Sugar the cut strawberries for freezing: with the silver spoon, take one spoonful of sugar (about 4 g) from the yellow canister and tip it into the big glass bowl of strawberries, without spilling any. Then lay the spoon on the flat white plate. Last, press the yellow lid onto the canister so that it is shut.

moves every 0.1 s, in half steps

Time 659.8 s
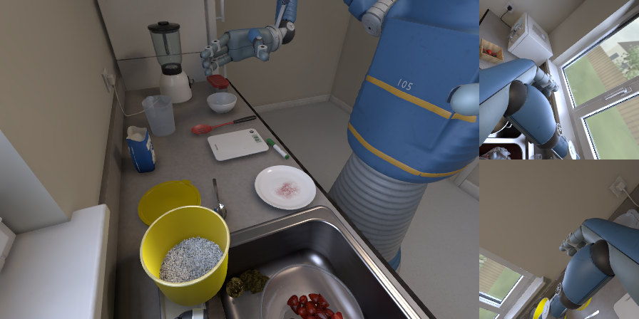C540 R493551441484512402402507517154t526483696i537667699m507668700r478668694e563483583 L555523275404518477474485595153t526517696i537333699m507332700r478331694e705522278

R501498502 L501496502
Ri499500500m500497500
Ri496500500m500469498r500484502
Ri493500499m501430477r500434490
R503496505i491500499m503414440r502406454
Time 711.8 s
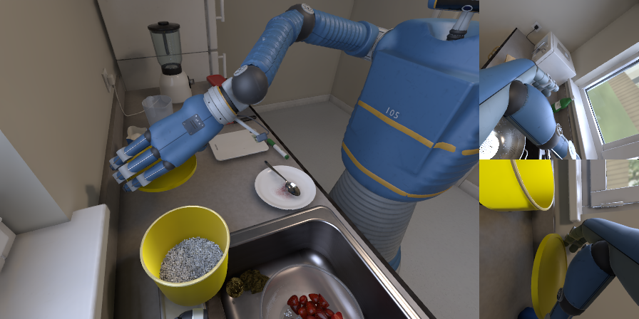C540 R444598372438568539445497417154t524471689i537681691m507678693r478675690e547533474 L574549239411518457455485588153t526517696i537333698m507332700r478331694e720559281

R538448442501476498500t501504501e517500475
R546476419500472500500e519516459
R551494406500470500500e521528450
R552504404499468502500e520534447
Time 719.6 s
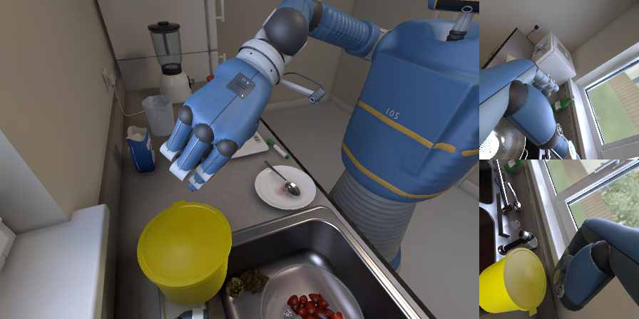C540 R477575329448585493471475408000t539573630i532578698m511570620r481565607e551527470 L574549239411518457454485588153t526517696i537333698m507332700r478331694e720559280

R495516497490510489500t498497498i501496499
R488532491482514483500
R483544485476520479500i500498500
R480552482471522476500i500501500
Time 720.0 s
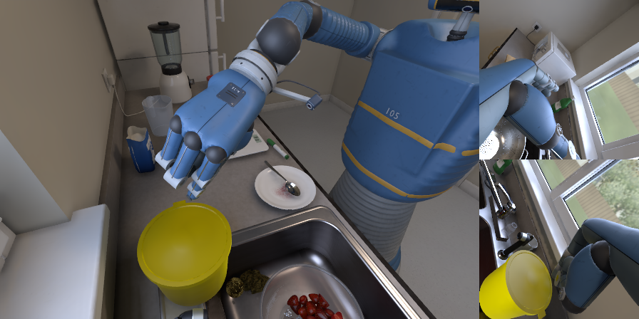C540 R475580327456589490461470413000t537570629i532577698m510570620r481565606e551530469 L574549239411518457454485588153t526517696i537333698m507332700r478331694e720559280

R481558478470524473500
R482558481470524473500e501570465
R484560481471522476500i499501501
R489564487476518481500i499502501
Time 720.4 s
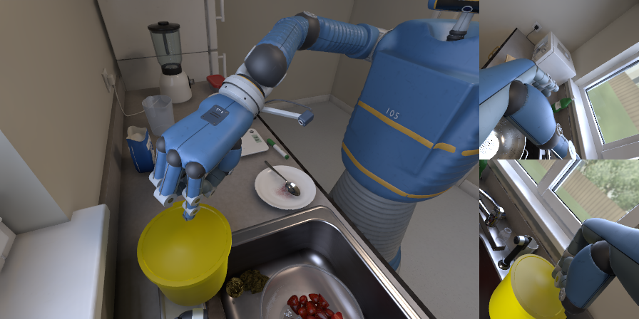C540 R473590323467592481446465423000t537569629i532576698m510570620r481565606e550538466 L574549239411518457454485588153t526517696i537333698m507332700r478331694e720559280

R492566492483514487500
R497560497i500501500
R499550502
R503536503
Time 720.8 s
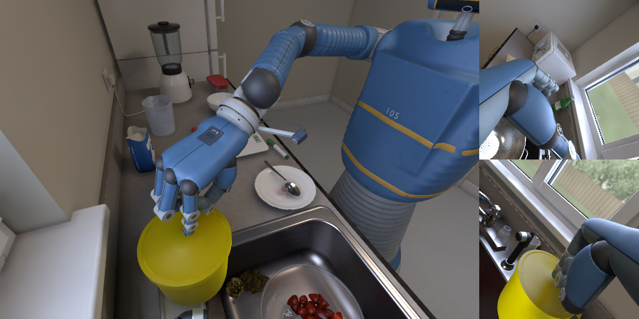C540 R472599321470593477441463428000t537569629i532576698m510570620r481565606e549544465 L574549239411518457454485588153t526517696i537333698m507332700r478331694e720559280

R505526505
R505522505i500502501
R505520505
R503528505
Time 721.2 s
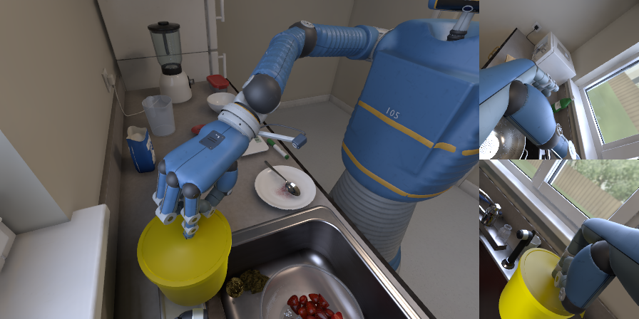C540 R472601321469592476441462428000t537570629i532578699m510570620r481565606e549545466 L575549240411518457455485588153t526517696i537333698m507332700r478331694e720559280

R503534503i499500500e508540475
R503540503
R501546502
R501550502i500499500
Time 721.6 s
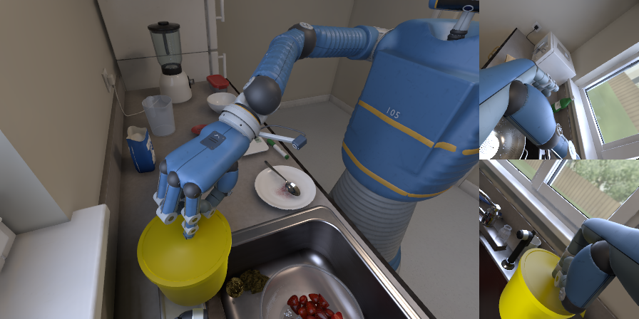C540 R472601321469592475442460429000t537570629i532578699m510570620r481565606e548546466 L575549240411518457455485588153t526517696i537333698m507332700r478331694e720559280

R501556502
hold
hold
hold
R501536502
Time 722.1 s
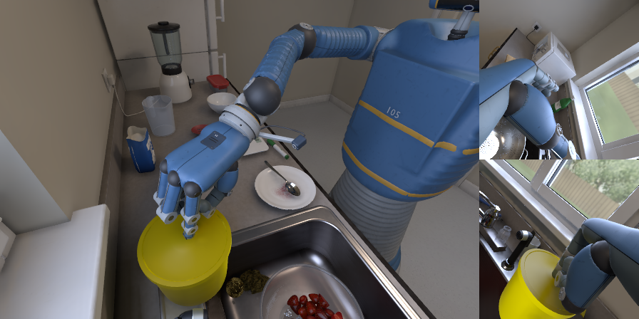C540 R472601321469591473442459429000t537570629i532578699m510570620r481565606e548547467 L575549240411518457455485588153t526517696i537333698m507332700r478331694e720558280

R501512502i500498499
R501484502
R505456505i500497499
R512432518504502499500i499500500e510472494
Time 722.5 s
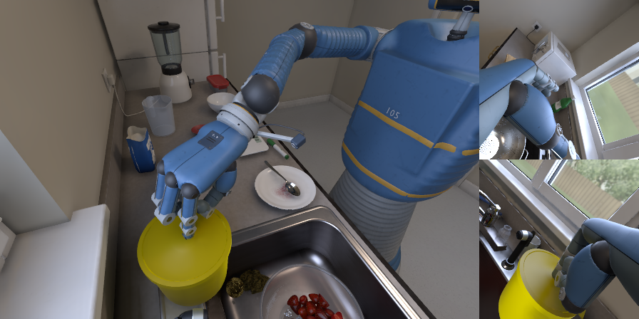C540 R471601321470592476441462428000t537570629i532576698m510570620r481565606e549545465 L574550239412518457454485588153t526517696i537333698m507332700r478331694e720559280

R523412537502504501500i500499500
R540414568502506501500
R555430591500508500500
R562444609502510499500i500501500e470436598
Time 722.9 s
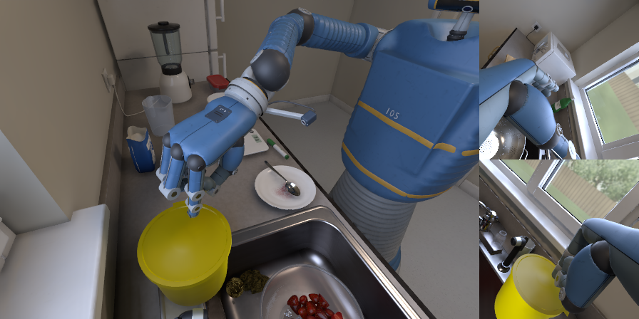C540 R476589328468592477440461430000t537570629i532576698m510570620r481565606e546535475 L575549240411518457455485588153t526517696i537333698m507332700r478331694e720559280

R568452621503512497500e473438603
R572452628503512495500i500501500e480442602
R573452631505514495500i500499500e489440598
R573452631505514495500e495444592
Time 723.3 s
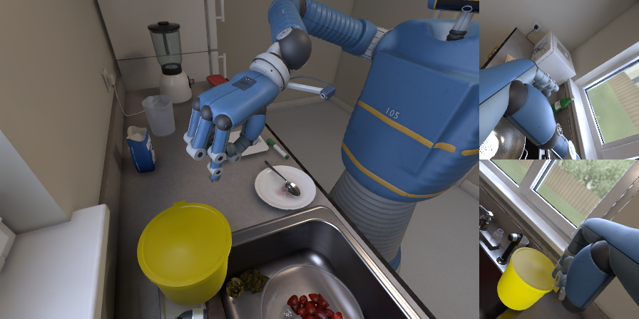C540 R486581346466591477436459435000t537570629i532577698m510570620r481565606e542524495 L574549240411518457455485588153t526517696i537333698m507332700r478331694e720559280

R572454626507514496500i500499500e501446583
R562458611508512494500i500501500e505454567
R550466592508510494500i500501500e508462550
R533478562i500499500
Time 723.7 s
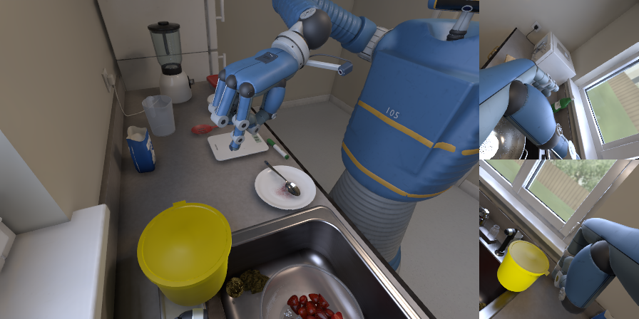C540 R496575363465591479432460439000t537570629i532577698m510570620r481565606e541516509 L575549240411518457455485588153t526517696i537333698m507332700r478331694e720559281

Ri500501500
Ri500501500
R505496505
Ri500499500
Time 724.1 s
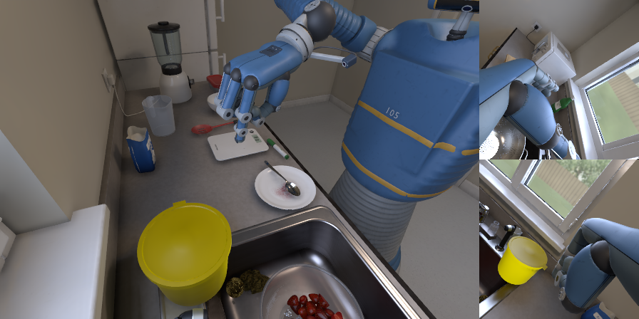C540 R498574367466592482430462440000t537570629i532577698m510570620r481565606e542514512 L574550239411518457455485588153t526517696i537333698m507332700r478331694e720559280

Ri500499500
R503496505
Rt500501505i499508502m500500503r500500501
Rt497493538i498526505m499501524r500498515
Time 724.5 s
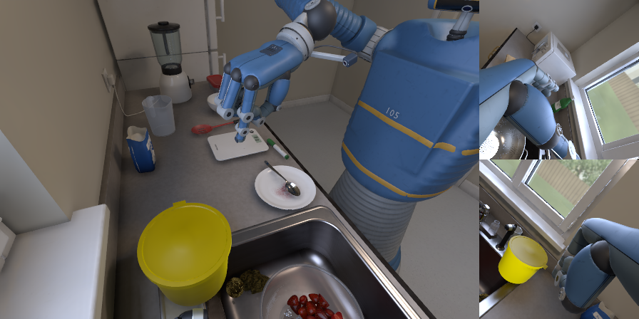C540 R498574367466593483430463439000t537570629i532578699m510570620r481565607e542514512 L574549240411518457455485588153t526517696i537333698m507332700r478331694e720559280

Rt493459565i497563505m497528559r499507550
Rt489422560i501575500m497579572r497557582
Rt493422530i505563495m498586552r494598569
Rt498456506i504529495m500561519r498592534
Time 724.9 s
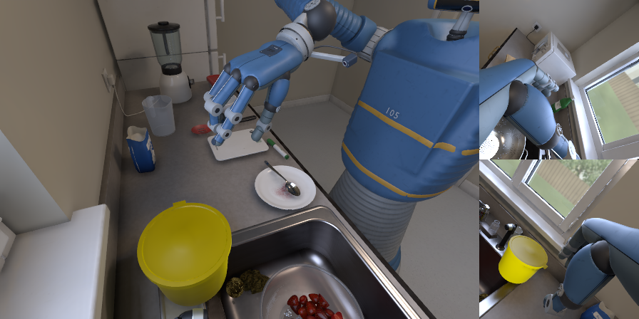C540 R498574367466593483430463439116t527502699i532650703m507637698r475614691e542514511 L574549239411518457454485588153t526517696i537333698m507332700r478331694e720559280

Rt500482498i505517496m500526501
Rt500493498m500514499r502518497
Ri503511497
hold
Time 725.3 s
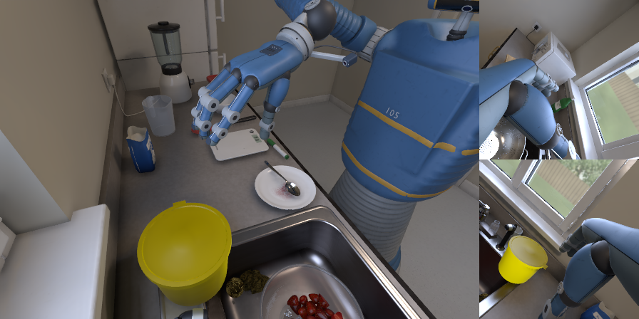C540 R498574367466593483430463439154t527483696i536664699m507666699r478667694e542514512 L574549239411518457454485588153t526517696i537333698m507332700r478331694e720559280

hold
hold
hold
hold
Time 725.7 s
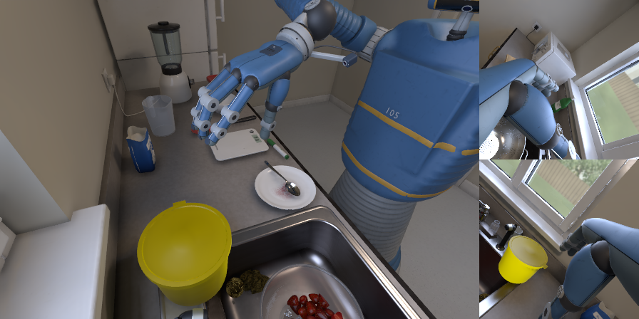C540 R498574367466593483430463439154t527482696i537667698m507668699r478668694e542514512 L574549239411518457454485588153t526517696i537333698m507332700r478331694e720559280

hold
hold
hold
hold
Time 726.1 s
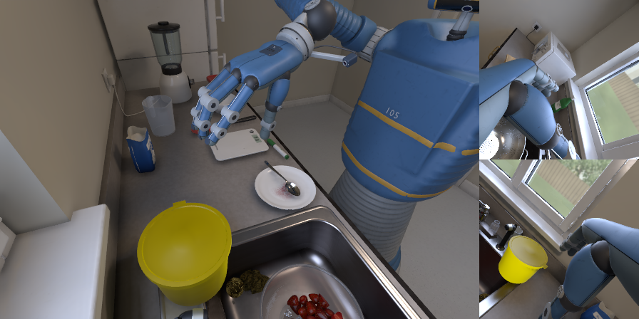C540 R498574367466593483430463439154t527482696i537667698m507668699r478668694e542514512 L574549239411518457454485588153t526517696i537333698m507332700r478331694e720559280

hold
hold
hold
hold
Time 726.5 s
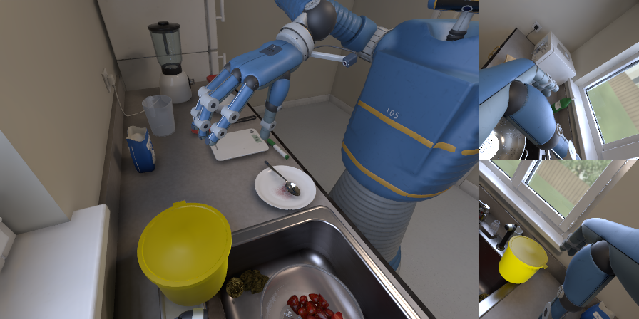C540 R498574367466593483430463439154t527482696i537667698m507668699r478668694e542514512 L574549239411518457454485588153t526517696i537333698m507332700r478331694e720559280

done
